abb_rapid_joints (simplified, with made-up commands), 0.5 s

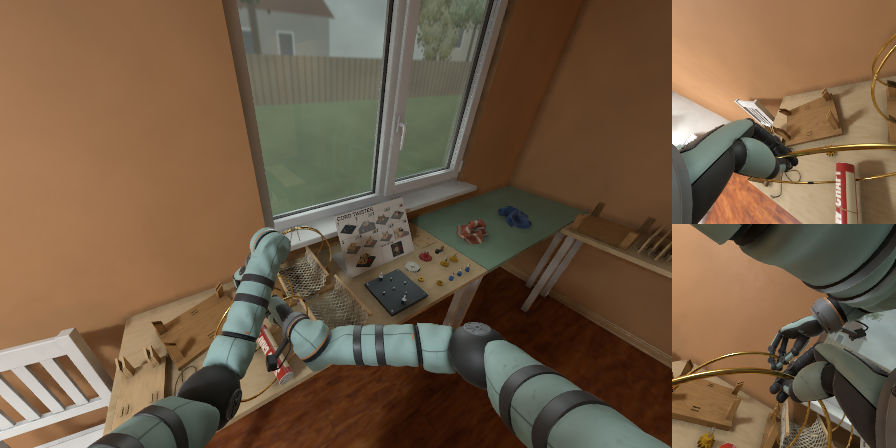R joints 60 13 -83 81 -13 -43 124, 475 186 1056, 33 59 -74, 72 35 60, 0, tips 11 49 99, 17 35 102, 4 33 102. L joints 46 -2 5 71 19 -143 136, 549 237 1062, 3 -6 -100, -11 -99 6, 0, tips 10 -43 102, 18 -40 104, 3 -44 106. Torso joints 426. Base. Head 0 32. Camera 87 1 1580, 84 0 -54, 0 -100 0
T_ROB_R: MoveAbsJ [60.4,12.7,-82.6,80.9,-12.9,-42.9,123.8], v10, fine, tool0;
T_ROB_R: g_MoveTo 0.0;
T_ROB_R: Set_thumb [10.9,49.3,98.6];
T_ROB_R: Set_index [17.0,34.7,102.0];
T_ROB_R: Set_middle [3.9,32.9,101.5];
T_ROB_L: MoveAbsJ [45.5,-2.2,5.2,71.5,19.2,-142.7,136.0], v10, fine, tool0;
T_ROB_L: g_MoveTo 0.0;
T_ROB_L: Set_thumb [9.7,-42.6,102.3];
T_ROB_L: Set_index [18.2,-40.0,104.4];
T_ROB_L: Set_middle [2.8,-44.3,106.2];
Set_torso [426.1];
Set_base [0.0,0.0,0.0];
Set_head [0.0,32.0];

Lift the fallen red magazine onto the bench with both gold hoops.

T_ROB_R: MoveAbsJ [59.5,12.3,-82.5,79.9,-14.4,-42.2,124.1], v20, fine, tool0;
T_ROB_R: Set_thumb [15.7,60.1,92.3];
T_ROB_R: Set_index [16.3,25.5,97.4];
T_ROB_R: Set_middle [4.5,30.6,100.3];
T_ROB_L: MoveAbsJ [45.3,-1.8,4.6,70.8,19.1,-141.5,135.9], v20, fine, tool0;
T_ROB_L: Set_thumb [8.8,-52.6,97.4];
T_ROB_L: Set_index [17.2,-34.6,101.8];
T_ROB_L: Set_middle [3.6,-37.0,102.5];
Set_base [0.2,0.2,0.0];
Set_head [0.1,32.1];
